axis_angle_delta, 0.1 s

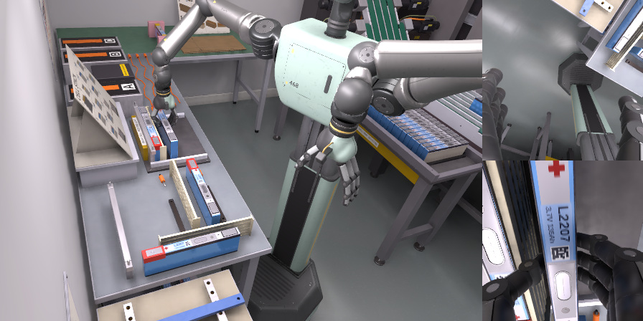R 221 -612 108, -4 2 -100, -91 42 4, 26, tips 0 -24 144, 23 20 147, 0 20 147, -23 20 147. L 424 244 467, 0 0 -100, 0 -100 0, 126, tips 0 76 145, 23 -74 147, 0 -74 147, -23 -74 147. Base. Camera 1116 483 1039, -64 -46 -62, -66 75 12

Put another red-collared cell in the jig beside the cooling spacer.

right position: -0.1 0.1 -0.3; rotation: -0.60 -0.78 0.14 0.2; gripper: 1.1; thumb: 0.0 3.3 -1.6; index: 0.0 -1.8 -0.7; middle: 0.0 -2.1 -0.8; ring: 0.0 -1.8 -0.7
left position: -0.1 0.1 0.0; rotation: -0.70 -0.71 -0.04 0.1
base: 0.0 0.0 0.0
